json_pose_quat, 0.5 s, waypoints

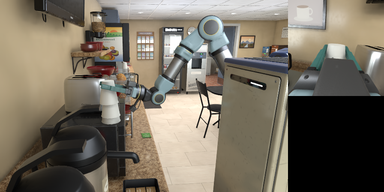R 777 -191 1335, 95 19 26, 20 -98 0, 56. Camera 681 650 1502, -8 -96 -25, -100 9 0
{"arm": {"position": [0.777, -0.191, 1.335], "rotation": [0.079, -0.606, -0.061, -0.789], "gripper": 0.056}}

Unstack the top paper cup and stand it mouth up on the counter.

{"arm": {"position": [0.780, -0.190, 1.335], "gripper": 0.055}}
